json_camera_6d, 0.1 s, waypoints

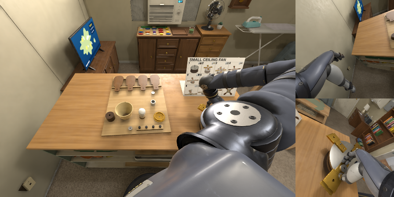R 393 71 691, 0 64 77, 90 33 -27, 36, tips 15 21 125, 24 72 126, 7 72 125, -10 40 66, -21 39 60. L -466 209 196, 0 64 77, 64 59 -49, 96, tips 15 12 123, 21 -106 124, 4 -106 125, -13 -107 122, -28 -104 102. Base. Head -40 50. Camera 717, 0 -64 -77
{"right": {"position": [0.393, 0.071, 0.691], "rotation": [0.431, -0.692, 0.580, 0.902, 0.333, -0.273], "gripper": 0.036, "thumb": [0.015, 0.021, 0.125], "index": [0.024, 0.072, 0.126], "middle": [0.007, 0.072, 0.125], "ring": [-0.010, 0.040, 0.066], "little": [-0.021, 0.039, 0.060]}, "left": {"position": [-0.466, 0.209, 0.196], "rotation": [0.768, -0.494, 0.408, 0.641, 0.592, -0.489], "gripper": 0.096, "thumb": [0.015, 0.012, 0.123], "index": [0.021, -0.106, 0.124], "middle": [0.004, -0.106, 0.125], "ring": [-0.013, -0.107, 0.122], "little": [-0.028, -0.104, 0.102]}, "base": [0.000, 0.000, 0.000], "head": [-0.695, 0.880]}

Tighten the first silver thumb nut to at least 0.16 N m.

{"right": {"position": [0.393, 0.072, 0.690], "rotation": [0.180, -0.755, 0.630, 0.984, 0.140, -0.113], "gripper": 0.037, "thumb": [0.015, 0.021, 0.125], "index": [0.024, 0.073, 0.126], "middle": [0.007, 0.073, 0.126], "ring": [-0.010, 0.040, 0.066], "little": [-0.021, 0.039, 0.060]}, "left": {"position": [-0.466, 0.209, 0.197], "rotation": [0.768, -0.494, 0.408, 0.641, 0.592, -0.489], "gripper": 0.096, "thumb": [0.015, 0.012, 0.123], "index": [0.021, -0.106, 0.124], "middle": [0.004, -0.106, 0.125], "ring": [-0.013, -0.107, 0.122], "little": [-0.028, -0.104, 0.102]}, "base": [0.000, 0.000, 0.000], "head": [-0.681, 0.873]}
